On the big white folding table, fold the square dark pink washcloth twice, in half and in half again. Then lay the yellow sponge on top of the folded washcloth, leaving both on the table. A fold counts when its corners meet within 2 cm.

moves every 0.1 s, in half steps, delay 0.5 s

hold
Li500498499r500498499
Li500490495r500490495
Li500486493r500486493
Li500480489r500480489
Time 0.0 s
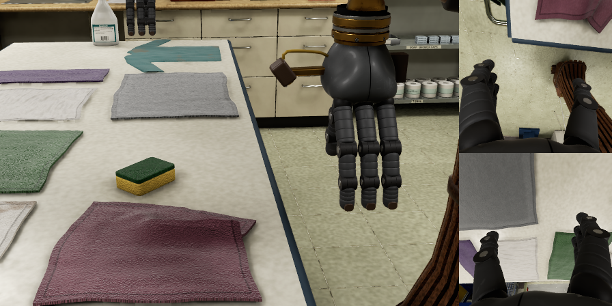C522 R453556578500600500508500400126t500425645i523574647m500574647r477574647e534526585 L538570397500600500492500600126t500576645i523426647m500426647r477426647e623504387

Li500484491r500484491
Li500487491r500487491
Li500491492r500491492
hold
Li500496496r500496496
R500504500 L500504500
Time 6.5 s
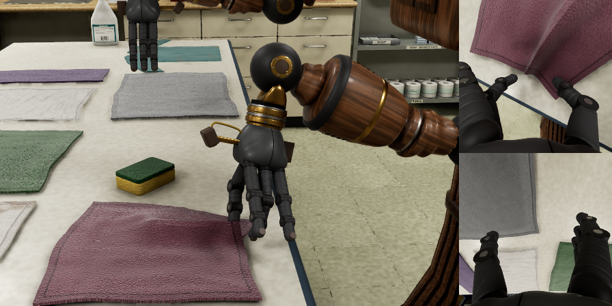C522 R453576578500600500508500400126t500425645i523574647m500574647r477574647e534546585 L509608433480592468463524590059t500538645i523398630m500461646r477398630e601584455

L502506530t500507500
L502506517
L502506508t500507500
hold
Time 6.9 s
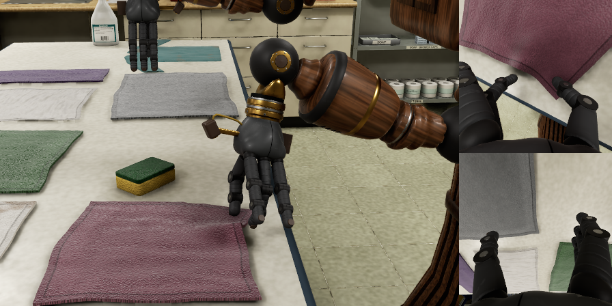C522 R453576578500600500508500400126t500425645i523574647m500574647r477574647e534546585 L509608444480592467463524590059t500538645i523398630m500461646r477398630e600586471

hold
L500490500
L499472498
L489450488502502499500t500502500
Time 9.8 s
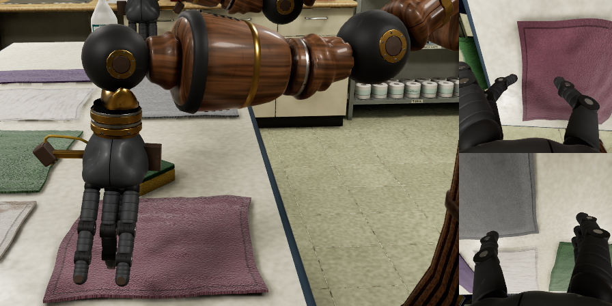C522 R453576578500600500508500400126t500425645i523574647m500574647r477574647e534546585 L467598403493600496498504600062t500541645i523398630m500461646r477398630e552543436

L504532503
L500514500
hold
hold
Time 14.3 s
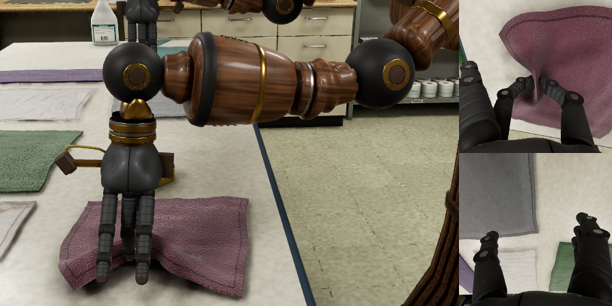C522 R453576578500600500508500400126t500425645i523574647m500574647r477574647e534546585 L470604412494599484493515599002t500514644i523406637m500494647r477406637e556554442

L499486532462502500500r500504502
L500488534462500500500i500501500r500504502
L498490535463500499500r500503502
L498492535462502497500i500502501r500504502
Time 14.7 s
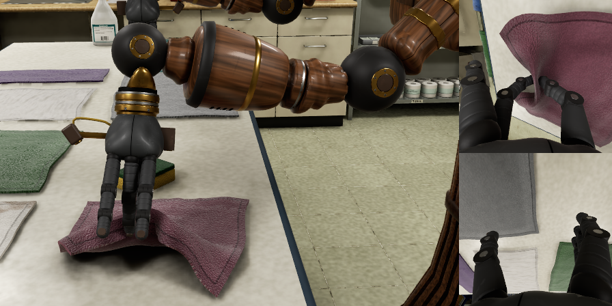C522 R453576578500600500508500400126t500425645i523574647m500574647r477574647e534546585 L470598416494591459494540591002t500513644i523411640m500494647r477411640e556558453

L498492535462502497500i500504502
L499494537463502499500i500505503r500501500
L498494539462502500500r500501500
L499496541462502500500i500503502r500502500
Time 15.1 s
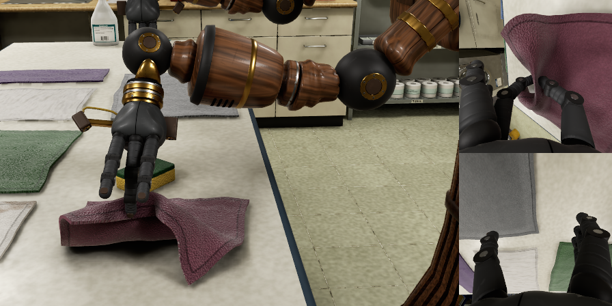C522 R453576578500600500508500400126t500425645i523574647m500574647r477574647e534546585 L469595423495576436494564577002t500513644i523413641m500494647r477416643e557562466

L498496544463502499500r500503501
L499498546463502499500i500501500
L497500547465502498500i500499499
L496508545472502499500i500499499m500545463
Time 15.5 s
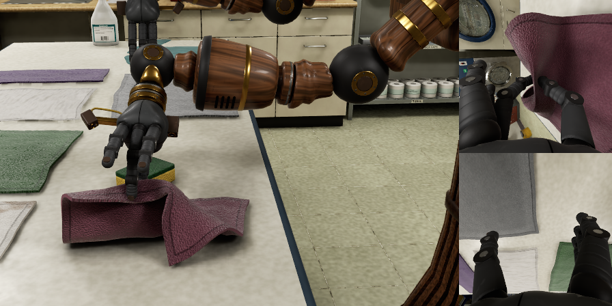C522 R453576578500600500508500400126t500425645i523574647m500574647r477574647e534546585 L469593430495556417497583556001t500513644i523417643m500494647r477419644e557563478

L497516542479502499500t500472484i500501500
L499526532496502500500i500503501
L501536520516500501500
L502536508523500501500i500503501
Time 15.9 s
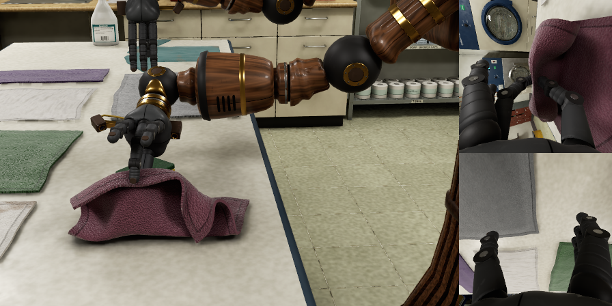C522 R453576578500600500508500400126t500425645i523574647m500574647r477574647e534546585 L468592441494528404498596528001t500512643i523419644m500493648r477422645e555559488

L501528502519500502500
L500516500513500500500
L498504501507500501500
hold
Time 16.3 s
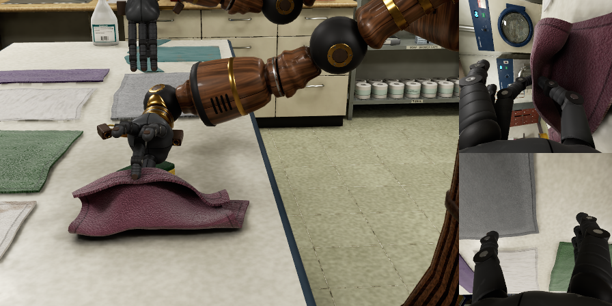C522 R453576578500600500508500400126t500425645i523574647m500574647r477574647e534546585 L467596448493522403499598522001t500512643i523420644m500493648r477422645e551553491

L501500502
hold
hold
hold
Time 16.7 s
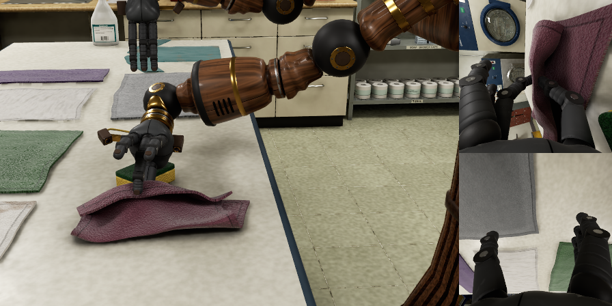C522 R453576578500600500508500400126t500425645i523574647m500574647r477574647e534546585 L467602449493534406498594534001t500512643i523423645m500493647r477422645e552554491

L502498499
hold
hold
L502500499
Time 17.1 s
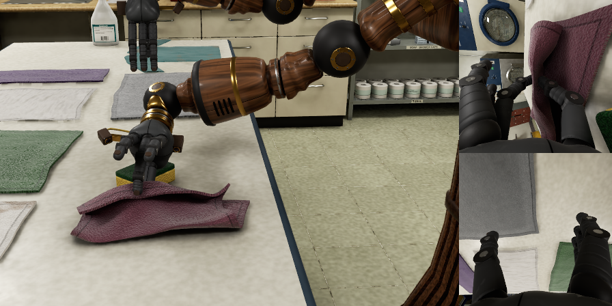C522 R453576578500600500508500400126t500425645i523574647m500574647r477574647e534546585 L467602449492534406498594534001t500512643i523423645m500493647r477422645e552554491

hold
hold
hold
L501500497503500501500
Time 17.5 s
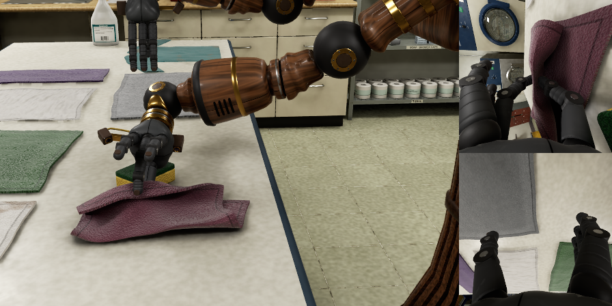C522 R453576578500600500508500400126t500425645i523574647m500574647r477574647e534546585 L467602449492534406498594534001t500512643i523423645m500493647r477422645e552555491

L499502494509500500500
L499506489514500502500
L497508486519500502500
L497508486521500501500
L497506486521502501500
L499506489514502502500
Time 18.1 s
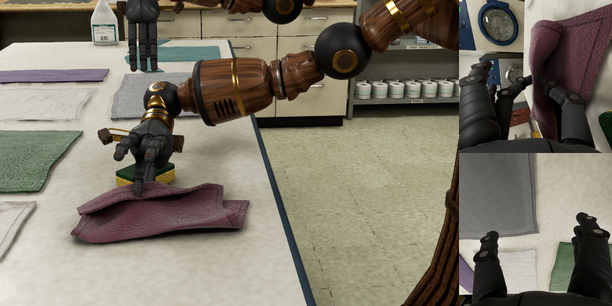C522 R453576578500600500508500400126t500425645i523574647m500574647r477574647e534546585 L467602449492536407497593536001t500513643i523423645m500493647r477422645e553555491

L499504494510500502500
L501502497
hold
hold
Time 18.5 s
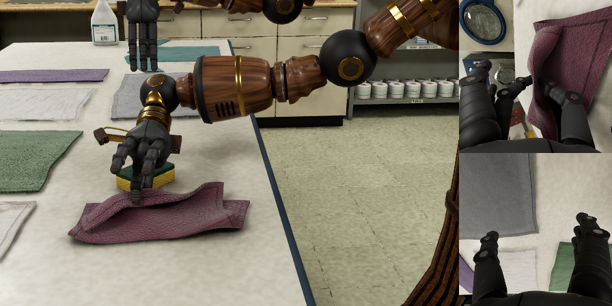C522 R453576578500600500508500400126t500425645i523574647m500574647r477574647e534546585 L467604446492548413497587549001t500513644i523423645m500494647r477422645e555558488

L501496502i500499500m500544465
L500494504t500482490i500493497m500532477r500494497
L499494507t500502498i500486492m500502494r500486492
L499492507t500517501i500479487m500479499r500478486
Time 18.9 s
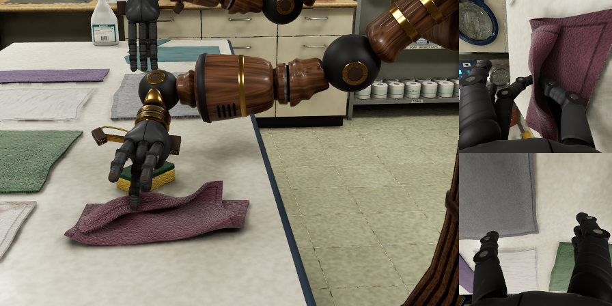C522 R453576578500600500508500400126t500425645i523574647m500574647r477574647e534546585 L466605445491554416496584554001t500513644i523423645m500494647r477422645e556560487

L499492507t500520502i500481487m500475500r500483489
L499494507t500521502i500487490m500474501r500487491
L501494506t500510501m500488500
L501492506i500497497m500497500r500496497
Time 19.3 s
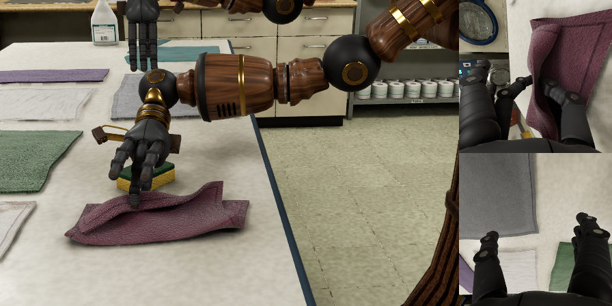C522 R453576578500600500508500400126t500425645i523574647m500574647r477574647e534546585 L466605445491554416496584554002t500513644i523419644m500493647r477420644e556560487

L502492508i500498498r500499499
L500494509t500499500
L499492516m500501500
L499486525
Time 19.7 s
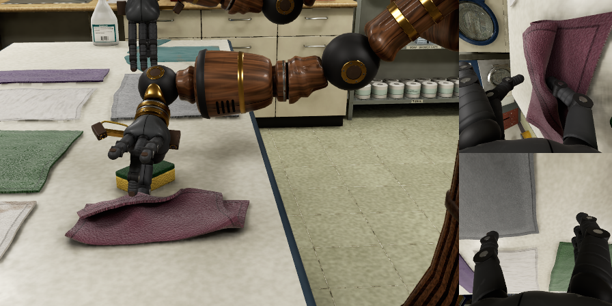C522 R453576578500600500508500400126t500425645i523574647m500574647r477574647e534546585 L466603447491554416496584554043t500531645i523400632m500470647r477399631e556559488

L500482534502500499500i500497498
L498480535
L498486521i500496496
Li500497497
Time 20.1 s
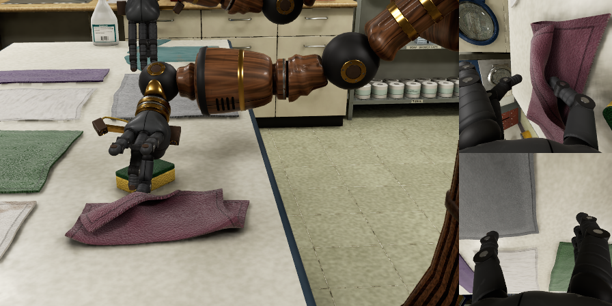C522 R453576578500600500508500400126t500425645i523574647m500574647r477574647e534546585 L466602449491554416496584554045t500532645i523402633m500469647r477398629e556559489

hold
L502500499
hold
hold
